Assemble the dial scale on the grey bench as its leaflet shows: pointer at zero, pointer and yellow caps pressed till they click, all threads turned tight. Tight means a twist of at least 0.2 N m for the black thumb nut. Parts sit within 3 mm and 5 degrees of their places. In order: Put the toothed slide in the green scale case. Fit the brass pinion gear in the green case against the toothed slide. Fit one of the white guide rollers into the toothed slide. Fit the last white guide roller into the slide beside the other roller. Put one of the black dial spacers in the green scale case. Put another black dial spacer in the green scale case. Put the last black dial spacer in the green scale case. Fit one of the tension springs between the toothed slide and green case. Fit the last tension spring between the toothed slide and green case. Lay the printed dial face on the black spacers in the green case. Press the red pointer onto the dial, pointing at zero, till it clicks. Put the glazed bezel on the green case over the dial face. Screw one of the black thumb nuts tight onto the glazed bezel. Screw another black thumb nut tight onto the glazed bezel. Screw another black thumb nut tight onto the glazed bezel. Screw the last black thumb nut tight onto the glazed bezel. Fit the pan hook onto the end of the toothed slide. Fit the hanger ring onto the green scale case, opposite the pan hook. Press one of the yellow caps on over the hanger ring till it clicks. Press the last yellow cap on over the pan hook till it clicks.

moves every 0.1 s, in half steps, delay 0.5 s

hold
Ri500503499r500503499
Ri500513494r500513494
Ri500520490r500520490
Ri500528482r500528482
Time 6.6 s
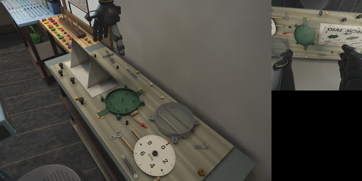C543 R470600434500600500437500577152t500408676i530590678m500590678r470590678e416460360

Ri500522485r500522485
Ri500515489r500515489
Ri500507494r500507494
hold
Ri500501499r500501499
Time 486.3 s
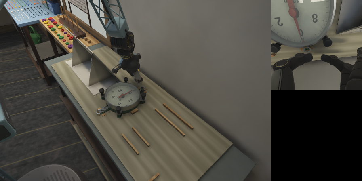C543 R496655446519595524443491581023t500476658i530624657m500522660r470624657e447490381

R562530565
R557510545
R542506530
R524508521
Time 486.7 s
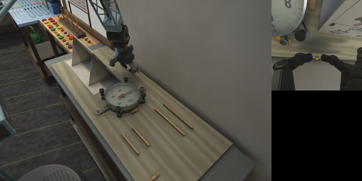C543 R491662465515595526427493568023t500476658i530624657m500522660r470624657e452502390

R516510513
R508508506
hold
R501498498500498500500
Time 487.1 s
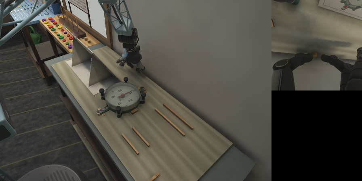C543 R501668477513595527425492566023t500476658i530624657m500522660r470624657e460514391

hold
hold
hold
R498510499
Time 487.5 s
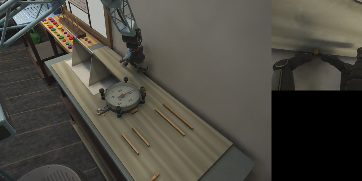C543 R504669480513595527425492566023t500476658i530624657m500522660r470624657e461517391

R498518499
R498520499
R500516500
hold
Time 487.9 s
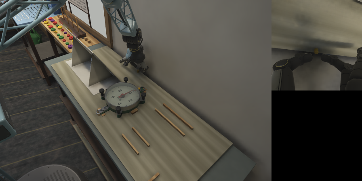C543 R504669480513595527425492565023t500476658i530624657m500522660r470624657e461517391

hold
R500500500
Rt500505500m500496500
Rt500507500m500495500
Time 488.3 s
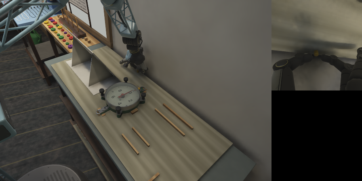C543 R504672480513595527425492566023t500476658i530624657m500522660r470624657e462519392

Rt500506500m500495500
Rt500504500m500495500
Rt500503500m500495500
Rt500503500m500495500
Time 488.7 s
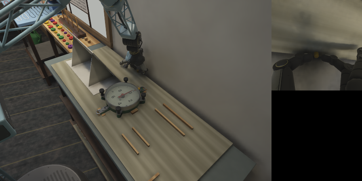C543 R504673480513595527425492566022t500476658i530624657m500522660r470624657e462520392

Rt500503500m500495500
Rt500501499m500497498
Rt500502498i500496503m500495497r500496503
Rt500504497i500495505m500493496r500495504
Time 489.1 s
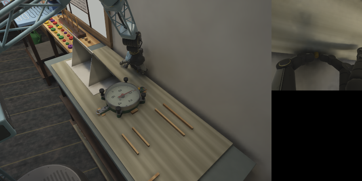C543 R504673480513595527425492566010t500482658i530624657m500516660r470624657e462520392

Ri500495504
Ri500494505m500492497r500497503
Rt500505497m500492496r500496503
Ri500494504m500491495r500495504
Rt500506497i500494504m500490495r500494505
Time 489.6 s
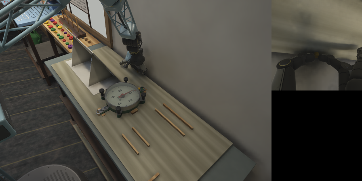C543 R504673480513595527425492566008t500483658i530623658m500514660r470623658e462520392

R501490498
R500472494t500507496i500496503m500489494r500494504
R501448477i500496503m500488494r500495504
R504430450
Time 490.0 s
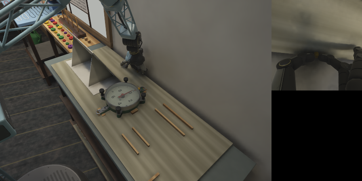C543 R504673480513595527425492566007t500483658i530617663m500514661r470619661e462520392

R514426424500498500500t500508495i500496503m500487492r500495503
R529436404500494500500t500509495i500496502m500486492r500499500
R543454392499492502500
R553466388499490502500t500510494i500497502m500485491r500497502
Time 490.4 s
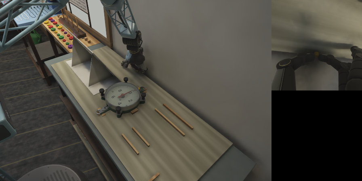C543 R504670479513595527425492565007t500483658i530611667m500514661r470612667e461515389

R550472384499488502500i500497502m500484490r500494503
R541474381499488502500
R513478380499490502500t500511493i500496502m500482489r500495502
R477484384500494500500i500497502r500496502
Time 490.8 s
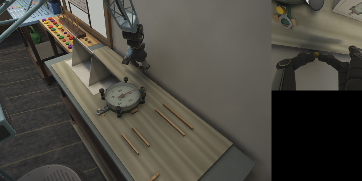C543 R508656462513595528423492564007t500483658i530606671m500514661r470608670e463503371

R439488397500496500500t500512493i500496502m500481489r500496502
R414494410i500496502m500480488r500496502
R402500418t500513492i500497501r500496502
R397502425i500497501
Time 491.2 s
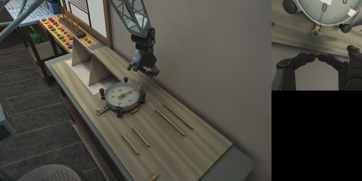C543 R517650438511595528418492557007t500483659i530603673m500514661r470602672e468498347

R397502425
R397502425i500498501r500498501
R399510434
R403522451
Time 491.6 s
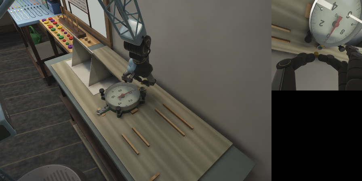C543 R504648417510595529417492555007t500483659i530598675m500513661r470598674e460486338

R414536473
R430546492e496514572
R445546503499500502500e510524565
R464538503
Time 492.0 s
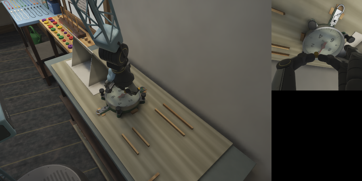C543 R482648401511595529417492555007t500483659i530596676m500513661r470596676e449476339

R480530502
R491526501
R498520499
hold
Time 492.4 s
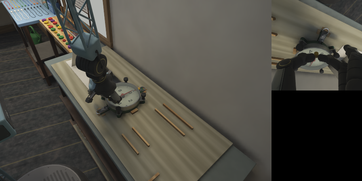C543 R465656396510595529417492555007t500483659i530595676m500513661r470595676e448478353

R499502502
hold
hold
hold
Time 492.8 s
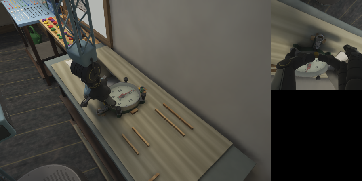C543 R461662396510595529417491555007t500483659i530595676m500513661r470595676e450482360

hold
hold
R493510495
R489518491
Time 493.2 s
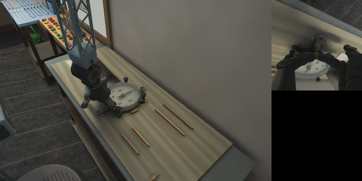C543 R461663397510595529417492555007t500483659i530595676m500513661r470595676e450482361

R492516494
R498508499
R499502502
R501502503
R501502503
R501504503
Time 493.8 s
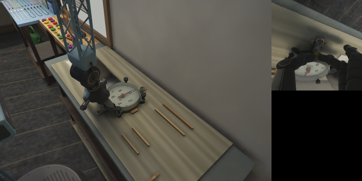C543 R460665395510595529417492555007t500483659i530595676m500513661r470595676e451484363

R501504503
R501504503
R502508501
R499512497
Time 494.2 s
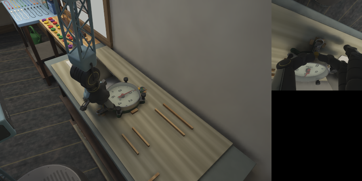C543 R460666396510595529417492555007t500483659i530595676m500513661r470595676e452485363

R499510497
hold
hold
hold
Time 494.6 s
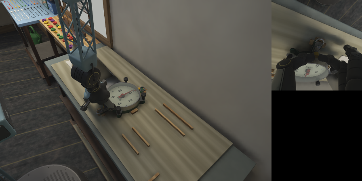C543 R460667396510595529417492555007t500483659i530595676m500513661r470595676e452486364

hold
R500504500t500516489m500476484
R500508500m500475483
R500510500t500517489m500474483
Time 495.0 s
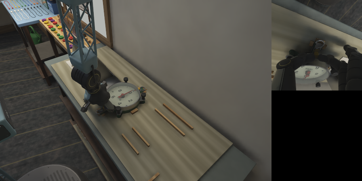C543 R460668396510595529417492555007t500483659i530595676m500513661r470595676e453487365

R500512500i500499500
R500514500
R500518500
hold
R498518499
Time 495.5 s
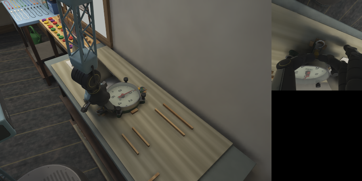C543 R460669396510595529417492555007t500483658i530595676m500514661r470595676e454488366

hold
hold
R498512499
R498506499
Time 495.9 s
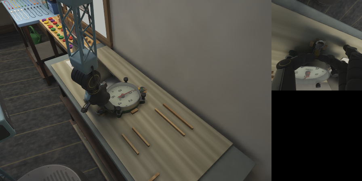C543 R460669396510595529417492555008t500483658i530594676m500515660r470595676e454488366

R498502499
R498500499
R498498499
R500496500
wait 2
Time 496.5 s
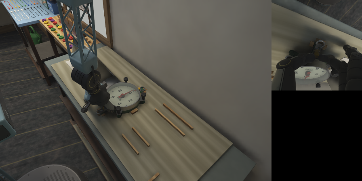C543 R460669396510595529417492555007t500483658i530594676m500514661r470595676e453488366

hold
R501500498
R501502498t500513492m500479487
Rt500504497m500492496
Rt500499500m500500501
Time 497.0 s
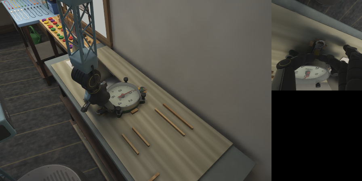C543 R460669396510595529417492555007t500483659i530594676m500514661r470595676e453487366

Rm500501500
Rt500498500
Rm500502500
Rt500496500m500504500
Rm500504500
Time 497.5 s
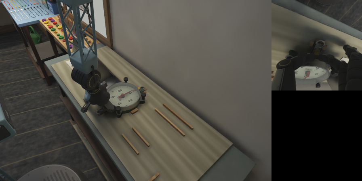C543 R460669396510595529417492555007t500483659i530594676m500514662r470595676e453488366

Rt500498500i500507497r500507497
Rt500500499i500516491m500500499r500518490
Ri500517491r500520488
Rt500501500i500516490r500518488
Rt500501500i500514491r500513490
Ri500513490r500509493
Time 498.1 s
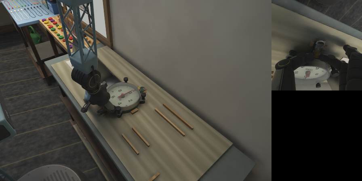C543 R460669396510595529417492555015t500479658i530594676m500518661r470595676e453488366

Rr500506495
R500498500
R500482500i500504496
R501462498t500498500m500501499r500501499
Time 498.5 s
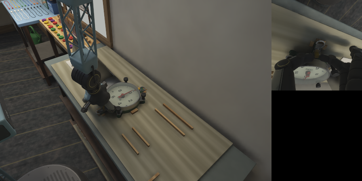C543 R460669396510595529417492555014t500480658i530613666m500518661r470616663e453488366

R507440488t500495500m500505499
R515430478t500499500m500501500
R523430475497498501500t500496500m500504500
R527436477492498503500t500494500m500506500
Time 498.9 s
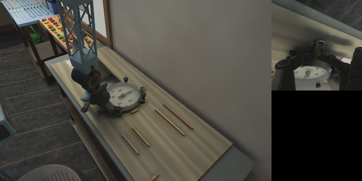C543 R460669396510595529417492555014t500480658i530621660m500518661r470624658e453486365

R533438479490500504500t500490500m500509500
R541434478484500506500t500488501m500511500
R552428478477498508500t500488503m500512503e474474433
R556430480472498510500t500488508m500512508
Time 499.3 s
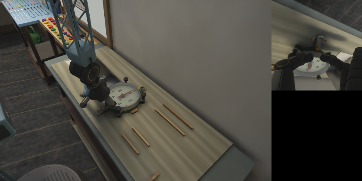C543 R462656393510595529417492555019t500478658i530622660m500520660r470624657e445475351

R554434485472500510500t500488513m500509512
R544448488477500508500t500489515m500506513
R530464491484500506500t500490511m500511511
R515484495t500493506m500509506
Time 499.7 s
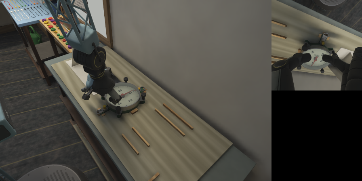C543 R470642388507598519417495555038t500468658i530622660m500530660r470624657e439468334

R504496500
hold
hold
Rt500500499
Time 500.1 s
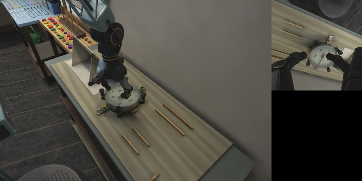C543 R479630385502600504416499555063t500455670i530622660m500542672r470624657e436466332

hold
hold
hold
hold
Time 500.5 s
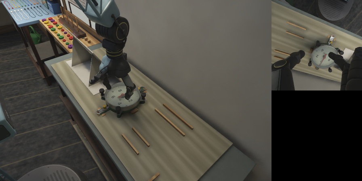C543 R481628384500600500417500555079t500447677i530622660m500550678r470624657e436466332

hold
hold
hold
hold
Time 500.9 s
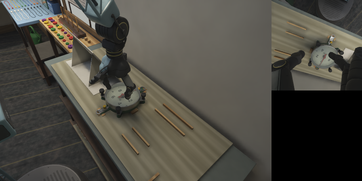C543 R481628384500600500417500555079t500448676i530622660m500550678r470624657e436466332

hold
hold
hold
hold
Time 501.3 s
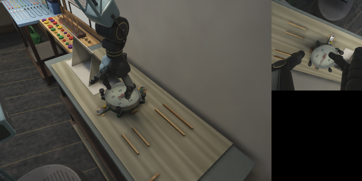C543 R481628384500600500417500555079t500448676i530622660m500550678r470624657e436466332

done
